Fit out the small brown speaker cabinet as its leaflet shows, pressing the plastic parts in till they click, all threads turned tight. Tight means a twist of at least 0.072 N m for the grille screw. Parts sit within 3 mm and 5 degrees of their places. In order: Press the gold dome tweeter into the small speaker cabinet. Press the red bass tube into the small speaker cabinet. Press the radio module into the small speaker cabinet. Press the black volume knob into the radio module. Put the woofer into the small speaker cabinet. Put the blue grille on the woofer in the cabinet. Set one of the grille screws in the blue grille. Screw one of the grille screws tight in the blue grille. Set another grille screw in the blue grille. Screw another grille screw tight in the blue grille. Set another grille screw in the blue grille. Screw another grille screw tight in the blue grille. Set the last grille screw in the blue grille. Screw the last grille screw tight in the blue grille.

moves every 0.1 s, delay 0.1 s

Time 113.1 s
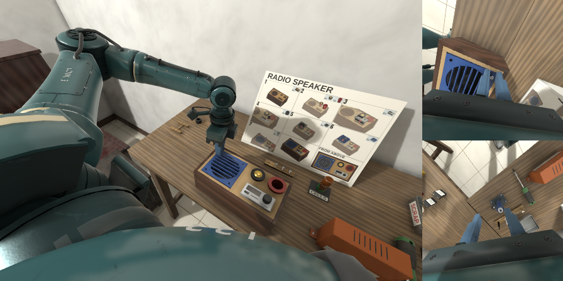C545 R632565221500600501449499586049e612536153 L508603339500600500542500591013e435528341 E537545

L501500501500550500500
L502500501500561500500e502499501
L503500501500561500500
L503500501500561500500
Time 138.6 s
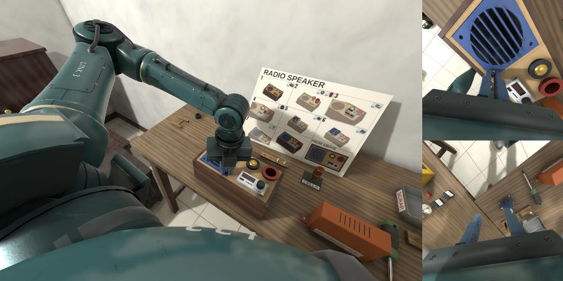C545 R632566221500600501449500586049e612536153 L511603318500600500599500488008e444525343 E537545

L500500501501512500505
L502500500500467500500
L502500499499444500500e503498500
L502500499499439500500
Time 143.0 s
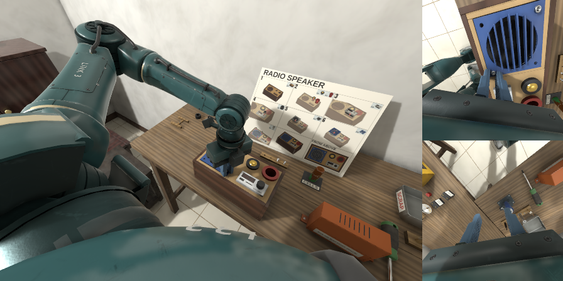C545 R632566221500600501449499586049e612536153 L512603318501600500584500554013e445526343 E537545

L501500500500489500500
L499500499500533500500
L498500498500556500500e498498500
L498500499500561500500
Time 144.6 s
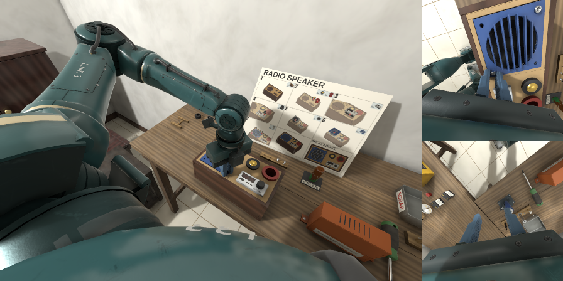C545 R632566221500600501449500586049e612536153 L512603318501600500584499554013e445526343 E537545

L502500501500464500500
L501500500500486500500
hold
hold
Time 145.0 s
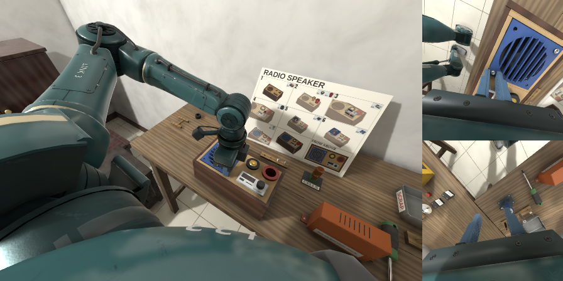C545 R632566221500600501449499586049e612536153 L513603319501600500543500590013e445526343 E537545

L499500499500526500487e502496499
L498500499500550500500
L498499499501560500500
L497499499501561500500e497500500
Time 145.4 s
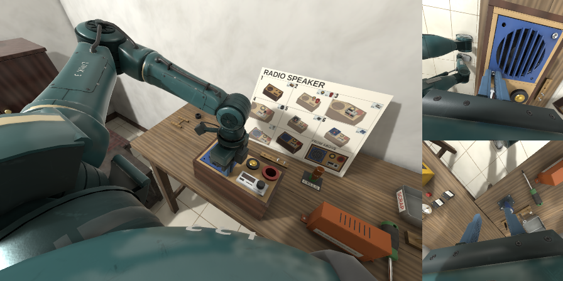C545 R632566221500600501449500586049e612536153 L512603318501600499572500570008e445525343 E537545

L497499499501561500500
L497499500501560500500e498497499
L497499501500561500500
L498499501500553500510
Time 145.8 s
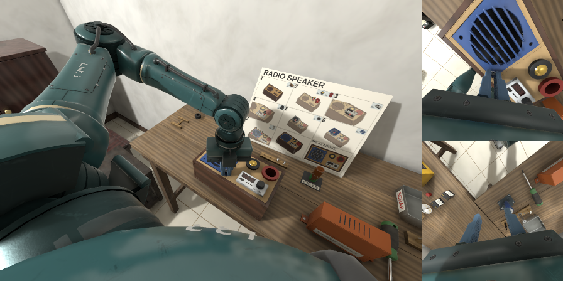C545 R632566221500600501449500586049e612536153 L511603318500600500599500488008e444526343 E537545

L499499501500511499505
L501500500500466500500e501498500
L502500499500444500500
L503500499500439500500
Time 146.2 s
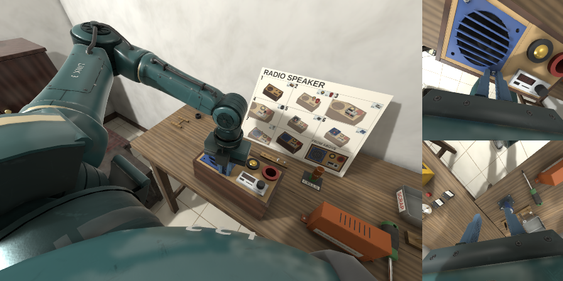C545 R632566221500600501449500586049e612536153 L511603318501600499595499469013e443526343 E537545

L503501500499439500500e505499500
L503500501499440500500
L503499501499439501500
L501500501499447501487
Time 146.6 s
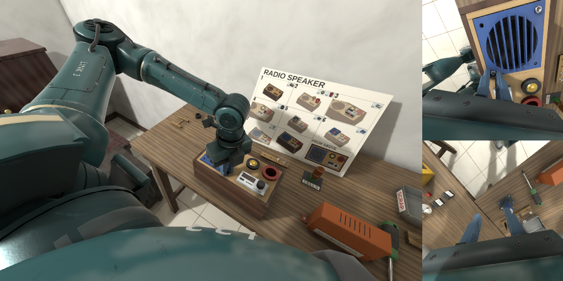C545 R632566221500600501449500586049e612536153 L512603318501600500584499554013e445525343 E537545

L500500501500489500500e500499500
L499500500501534500500
L498500499501557500500
L497500499501561500500e497499500
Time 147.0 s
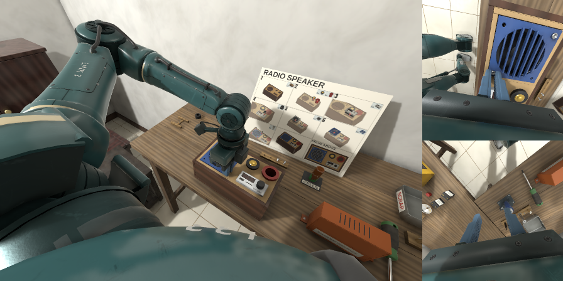C545 R632566221500600501449499586049e612536153 L512603318500600500571500570008e445526343 E537545

L497500500500561500500
L497500500500560500500e498497499
L497500501501560499500
L498500501501553499510
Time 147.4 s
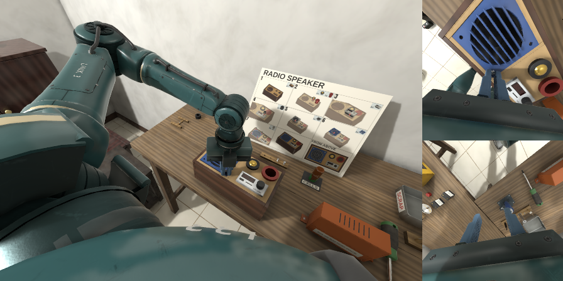C545 R632567221500600501449499586049e612536153 L511603318500600499599500488008e444526343 E537545

L499500501500512500505
L501500500500466500500e502498500
L503500499500444500500
L503500499499440500500
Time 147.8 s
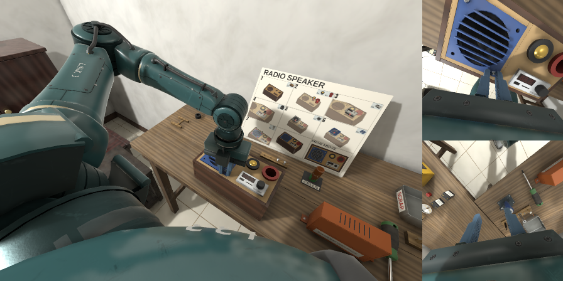C545 R632566221500600501449500586049e612536153 L511603318501600500595499469013e443525343 E537545

L502500500499439500500e503499500
L502500501500439500500
L503500501500439500500
L502500502499447500487
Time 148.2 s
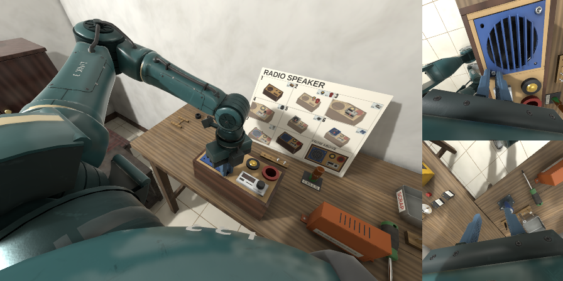C545 R632566221500600501449500586049e612536153 L512603318501600500584499554013e445525343 E537545

L501500501499488500500e501499500
L499500499500534500500
L498501498501557500500
L497500499501561500500e499499499
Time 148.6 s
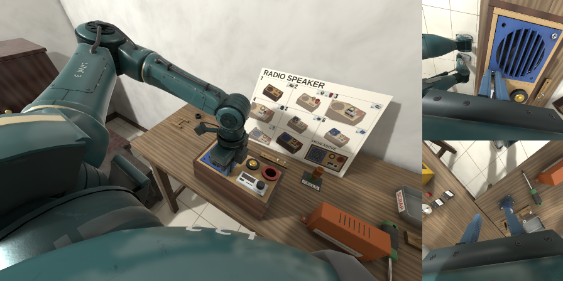C545 R632566221500600501449499586049e612536153 L512603318501600500571500570008e445526343 E537545

L497500499500561500500
L497500500501561500500
L497500501501561500500e499498499
L498500501500552500510
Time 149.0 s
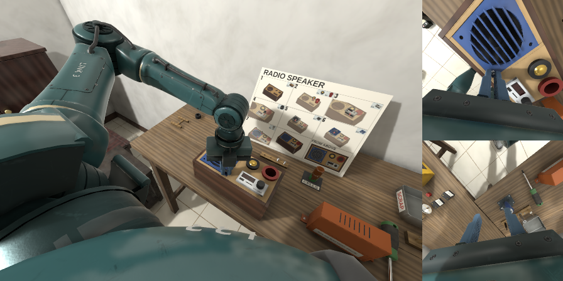C545 R632566221500600501449500586049e612536153 L511603318501600500599499488008e444526343 E537545

L499500500500511500505
L501500500500467500500
L502500499500444500500e504499500
L503500500500440500500
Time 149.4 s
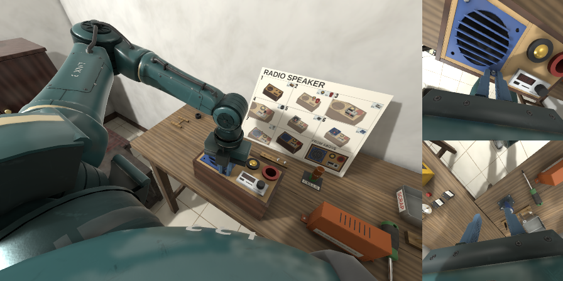C545 R632566221500600501449500586049e612536153 L511603318501600500595499469013e443526343 E537545

L503500500499440500500
L503501501499439500500e502501501
L502500502500439500500
L502500502500443501500e502498501
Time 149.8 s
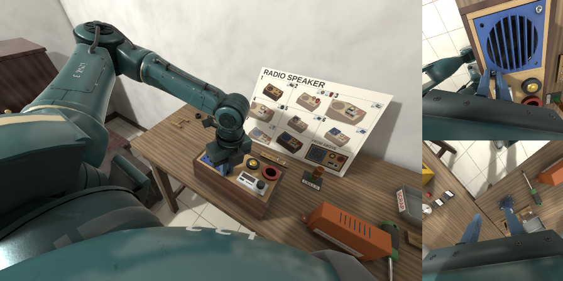C545 R632566221500600501449499586049e612536153 L512603318501600500584499554013e444526343 E537545

L501500501499464500500
L501500500499486500500
hold
hold
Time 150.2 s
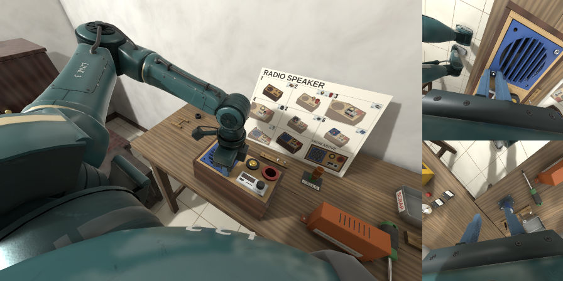C545 R632566221500600501449499586049e612536153 L512603319501600500543500590013e445526343 E537545

L499500499501525500487
L498500499501550500500e499499500
L498500498500560500500
L498500498500560500500
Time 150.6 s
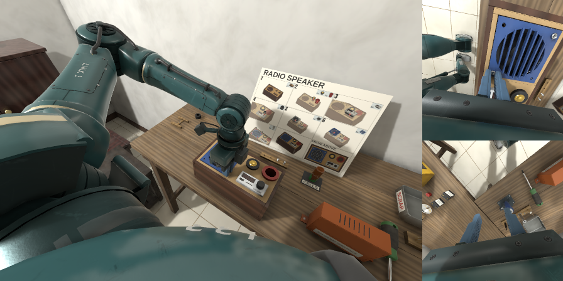C545 R632566221500600501449499586049e612536153 L512603318501600500572500570008e445526343 E537545

L497500499500561500500e498498499
L497500500501561500500
L497500501501561499500
L498500501500553499510e497499499
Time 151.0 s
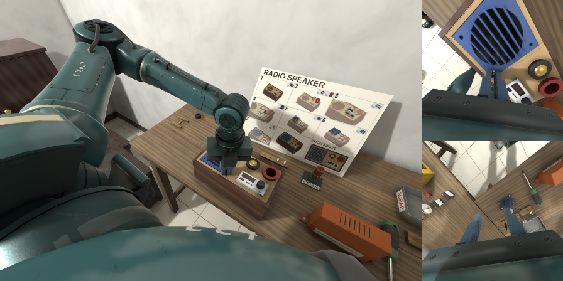C545 R632566220500600501449500586049e612536153 L511603318500600500599500488008e444525343 E537545

L499500500500511500505
L501500499500467500500
L502500499500444500500
L503500500499439500500e504499500
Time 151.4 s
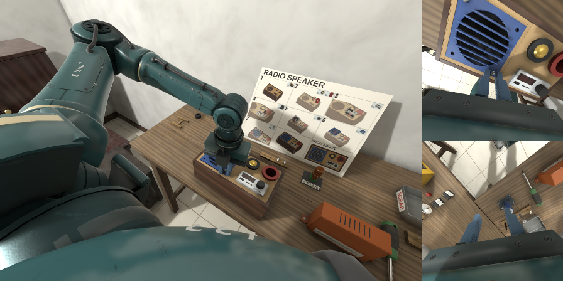C545 R632566221500600501449499586049e612536153 L511603318501600500595499468013e443525343 E537545

L503500501499439500500
L503499501500439500500
L502500501500439501500e503500501
L502500502499447500487
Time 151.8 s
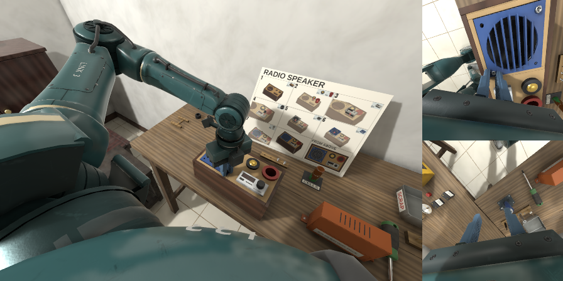C545 R632566221500600501449499586049e612536153 L512603318501600500584499554013e444526343 E537545

L501500501500489500500
L499500499500534500500e499497500
L498500498500556500500
L498500498501561500500
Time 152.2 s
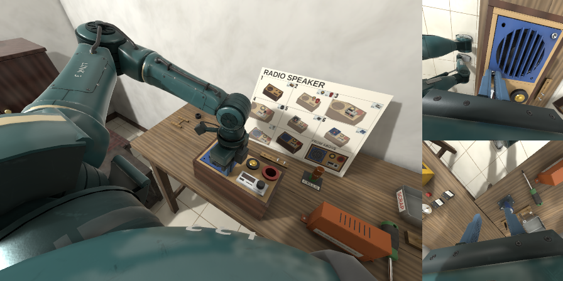C545 R632566221500600501449499586049e612536153 L512603318501600500572500570008e445525343 E537545

L497500499501561500500
L497500500500561500500e498497499
L497500500500561500500
L498500501500553500510
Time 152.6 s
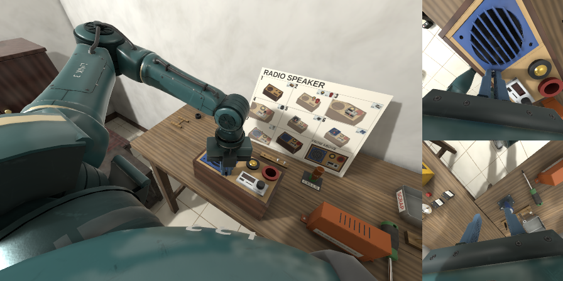C545 R632566221500600501449500586049e612536153 L511603318500600500599500488008e444525343 E537545

L499500500500511500505
L501500499500467500500e502498500
L502500499500444500500
L503500500500439500500
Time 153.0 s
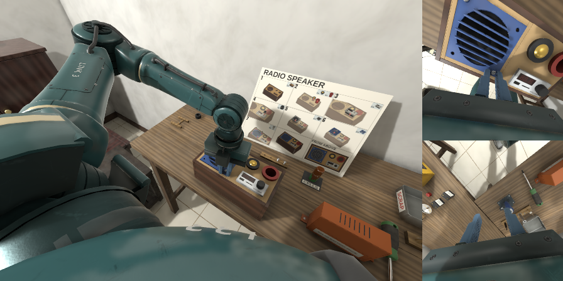C545 R632566221500600501449500586049e612536153 L511603318500600500595500469013e444525343 E537545

L503500501499439500500
L503500501499439500500e503499500
L502500501500439500500
L502500501500447500487
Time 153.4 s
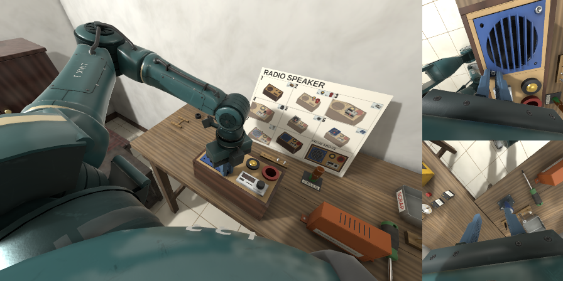C545 R632566221500600501449500586049e612536153 L512603318501600499584500554013e445526343 E537545

L501500501500489500500
L498500499500534500500e501498499
L498500499500556500500
L497500499500561500500
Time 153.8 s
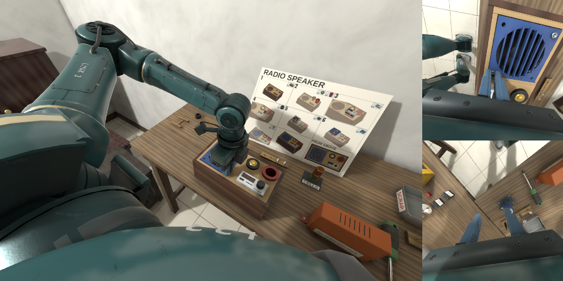C545 R632566221500600501449499586049e612536153 L512603318501600500572499570008e445526343 E537545

L497500500501561500500e497499500
L497500500501561500500
L497500501501561500500
L498500501501552500510e496499500
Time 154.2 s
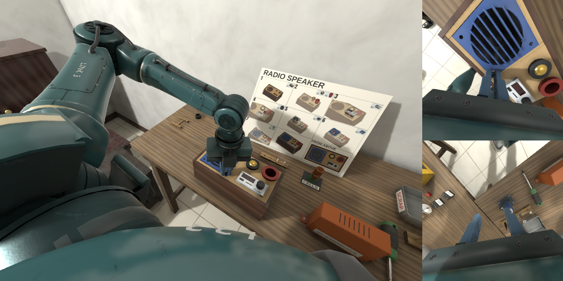C545 R632567221500600501449499586049e612536153 L511603318500600500599500488008e444526343 E537545

L500500501500512500505
L501500500500467500500
L502500499500444500500e503497500
L502500499500440500500
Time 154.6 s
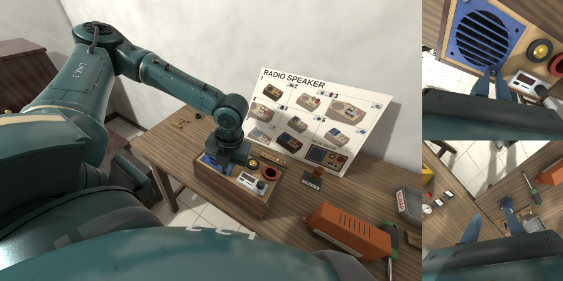C545 R632566221500600501449499586049e612536153 L511603318500600500595500469013e443526343 E537545

L503500500500439500500
L503500501499438500500
L503500502499439500500e503498500
L502500502499444500500
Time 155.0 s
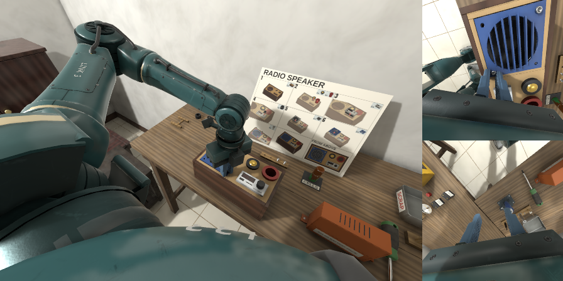C545 R632566221500600501449499586049e612536153 L512603318501600500584500555013e445526343 E537545

L501500501500464500500
hold
L500500500500498500500
hold
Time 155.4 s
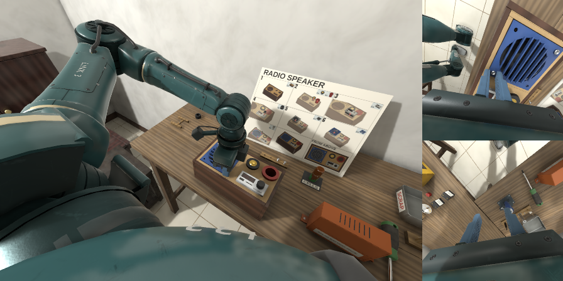C545 R632566221500600501449500586049e612536153 L512603319501600500543500590013e445526343 E537545

L500500500500504500487
L500500499500525500500
L499500498500547500500
L498500498501559500500e499498500
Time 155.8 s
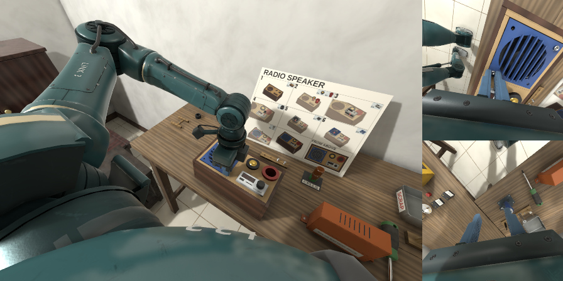C545 R632566221500600501449500586049e612536153 L512603318501600500556500583008e445526343 E537545

L498500498501561500500
L497500499500561500500
L497500500500561500500e497498499
L497500500500561500500
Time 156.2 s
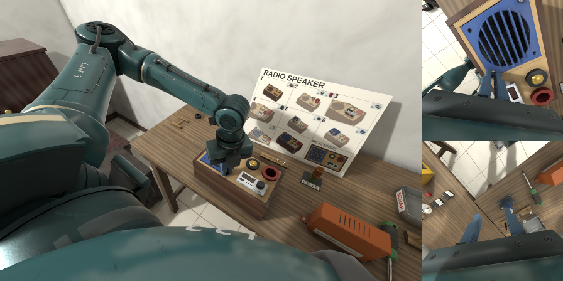C545 R632566221500600501449499586049e612536153 L511603318500600500599500510008e444526343 E537545

L498500501500553499510
L500500500500511499505
L501500500500466500500e502498500
L502500499500444501500
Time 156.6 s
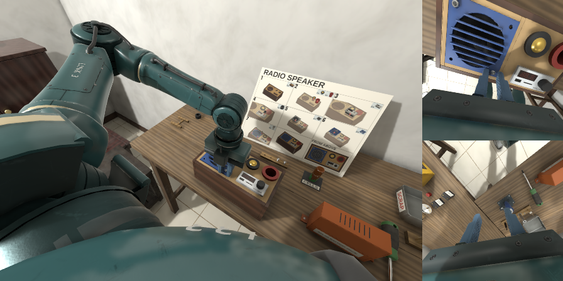C545 R632566221500600501449500586049e612536153 L511603318501600499588499452017e443526343 E537545

L503500500500440501500
L503500500500440500500e502501501
L503500501500439500500
L502500501499439500500e502499500
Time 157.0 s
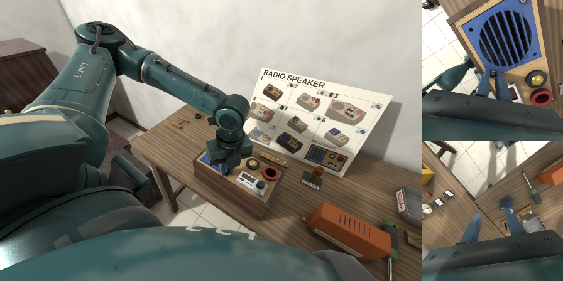C545 R632566221500600501449500586049e612536153 L512603318500600500594500534013e445526343 E537545

L502500502499447500487
L500500501500489500500
L499500499500534500500
L498500498500556500500e498498500
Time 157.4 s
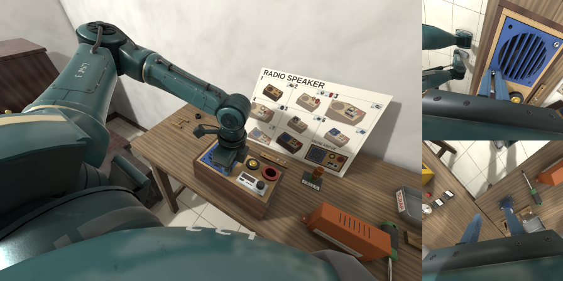C545 R632566221500600501449499586049e612536153 L512603318501600500558500582008e445526343 E537545

L498500499501560500500
L497500499501561500500
L497500500500561499500e495499499
L497500501500561499500
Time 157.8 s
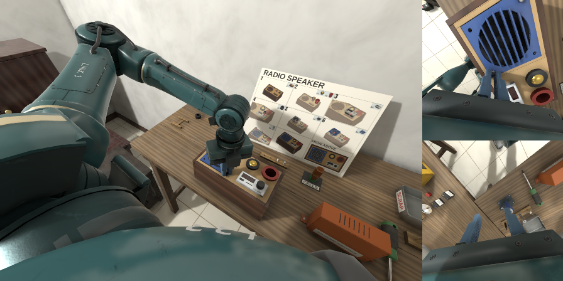C545 R632567221500600501449499586049e612536153 L511603318500600500599500511008e444526343 E537545

L498500501501553500510
L500500500501512500505
L501500499500466500500e502498500
L502500499499443500500
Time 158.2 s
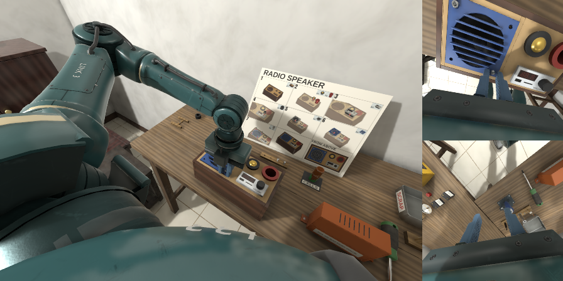C545 R632567221500600501449500586049e612536153 L511603318500600500588500452013e444526343 E537545

L503500500499439500500
L503500501500439500500e504498500
L503500501500439500500
L503499501499439500500
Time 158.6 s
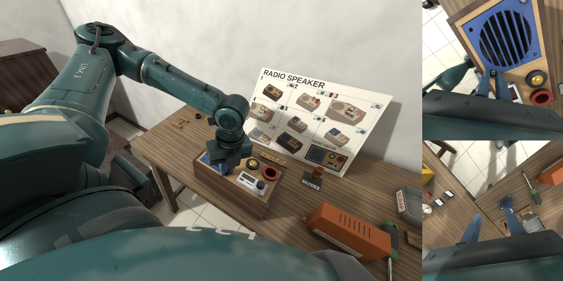C545 R632566221500600501449500586049e612536153 L512603318501600500594500534013e445526343 E537545

L501500502499447500487
L500500501500488500500e501499500
L499500499500534500500
L498500498501556500500
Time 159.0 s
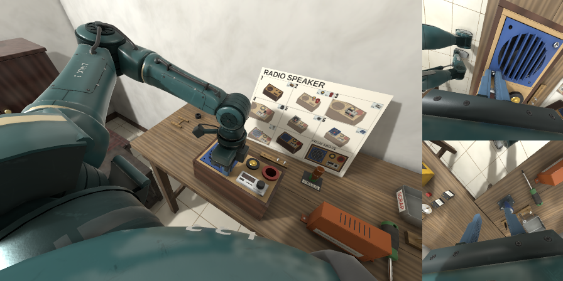C545 R632566221500600501449499586049e612536153 L512603318501600500557500582008e445526343 E537545

L498500498501560500500e498499500
L497500499500561500500
L497500499500562500500e498498499
L497501500500561500500
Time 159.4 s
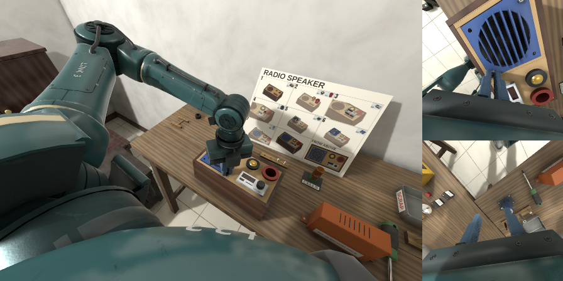C545 R632566221500600501449500586049e612536153 L511603318501600500599500511007e444526343 E537545

L498501501501553500510
L500500500500511500505
L501501499499467500500e501499500
L502500500499444500500
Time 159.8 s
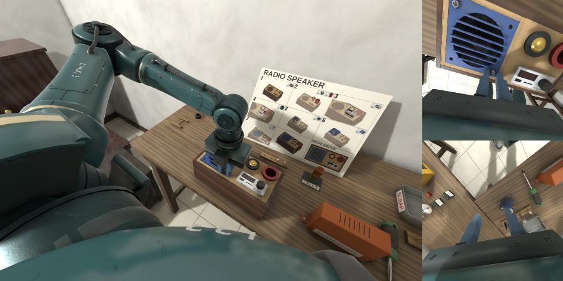C545 R632566221500600501449499586049e612536153 L511603318500600500588500452014e443526343 E537545

L503500500500439500500
L503500500500439500500e505499500
L503500501500439500500
L502500502499439500500
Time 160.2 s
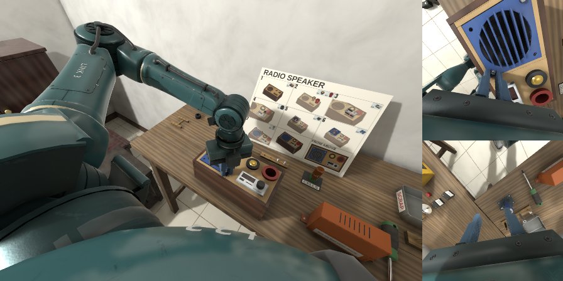C545 R632566221500600501449500586049e612536153 L512603318501600500594499534012e445526343 E537545

L502500502499443500500e502500500
L501500501499463500500
hold
L500500500500498500500
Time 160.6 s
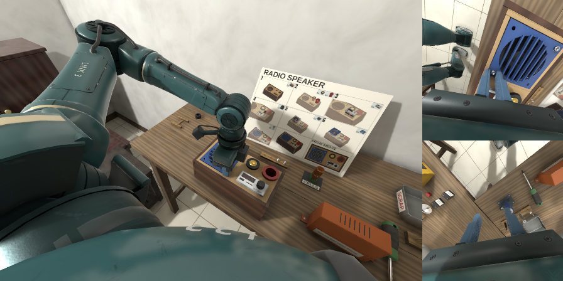C545 R632566221500600501449499586049e612536153 L512603318501600500545500589012e445526343 E537545

hold
hold
L499500499500525500488
L498500499501550500500
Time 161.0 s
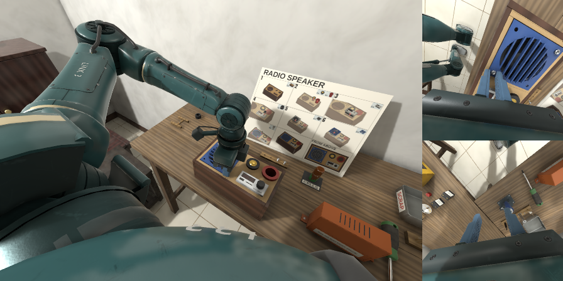C545 R632566221500600501449499586049e612536153 L512603318501600500547500588012e445526343 E537545

L498500499501560500500e499499500
L497500499501561500500
L497500499501560500500
L497500500501560500500e498498499
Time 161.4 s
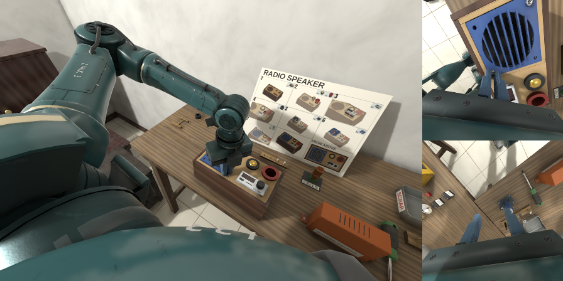C545 R632566221500600501449499586049e612536153 L511603318501600500598499521008e444526343 E537545

L497500501500561500500
L498500501500553500510
L500500500500512500505e501498500
L501500500500466500500
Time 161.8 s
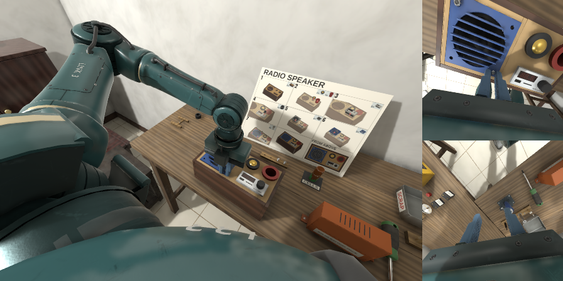C545 R632566221500600501449500586049e612536153 L511603318500600499585499447014e443526343 E537545

L502500499500444500500
L502500500500439500500e504500500
L503500500499439500500
L503500501499439500500
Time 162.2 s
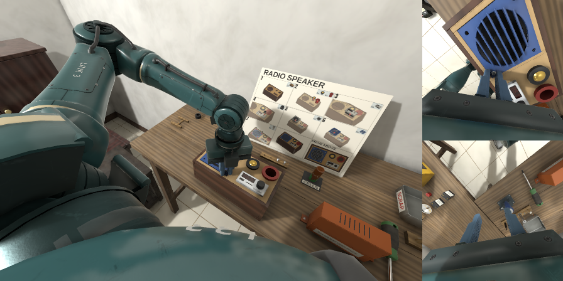C545 R632566221500600501449500586049e612536153 L511603318501600500597499524013e444526343 E537545

L502500501499439501500e502500501
L502500502500448501487
L501500500500489500500
L499500498500533500500
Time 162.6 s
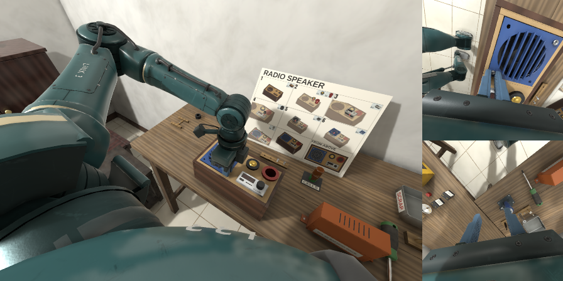C545 R632567221500600501449499586049e612536153 L512603319500600500553500585008e445526343 E537545

L498501498500556500500e498498500
L498501498500561500500
L497501499500561499500
L497501500500561499500e496499499
